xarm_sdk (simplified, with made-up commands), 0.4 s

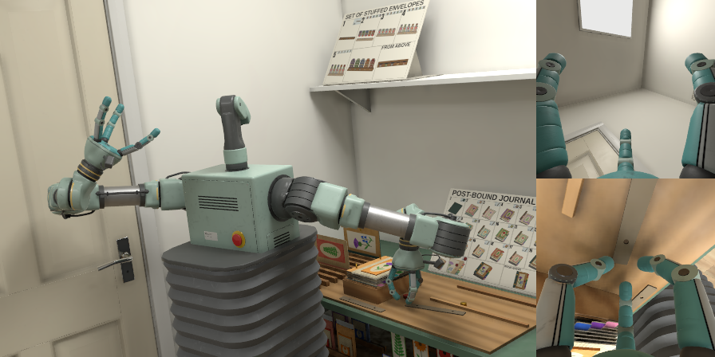R 353 -310 39, -10 10 -99, -97 23 12, 34, tips 0 -25 147, 21 13 146, -21 12 147. L -263 78 680, 53 -39 75, 43 -64 -64, 142, tips 0 82 147, 71 -41 147, -71 -41 147. Base. Camera -1237 -1199 756, 74 64 -17, 64 -76 -11
right.set_servo_cartesian([352.6, -309.9, 38.5, 173.2, 4.1, -103.6])
right.set_gripper_position(201)
right.move_thumb(0.0, -24.9, 146.5)
right.move_index(21.3, 12.6, 146.5)
right.move_middle(-21.5, 12.4, 146.7)
left.set_servo_cartesian([-263.1, 77.8, 679.8, -40.5, -10.0, -137.9])
left.set_gripper_position(850)
left.move_thumb(0.0, 82.0, 146.6)
left.move_index(71.1, -41.1, 146.5)
left.move_middle(-71.1, -41.1, 146.5)
base.move(0.0, 0.0, 0.0)

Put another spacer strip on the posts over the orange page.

right.set_servo_cartesian([354.1, -377.3, 53.3, 177.7, 1.5, -92.6])
right.set_gripper_position(239)
right.move_thumb(0.0, -27.9, 146.5)
right.move_index(24.3, 13.6, 146.5)
right.move_middle(-24.5, 14.4, 146.7)
left.set_servo_cartesian([-263.3, 77.8, 679.7, -40.5, -10.0, -137.9])
